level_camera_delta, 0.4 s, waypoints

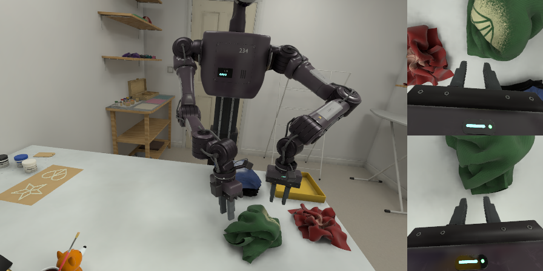R 108 453 543, 15 98 -9, 49 -15 -86, 31. L 302 453 628, 0 100 -1, -96 0 28, 31. Base. Camera 548, 2 34 94, 100 -7 0

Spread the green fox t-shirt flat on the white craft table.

R504541481509509501500 L501542499501497500500 B500500500
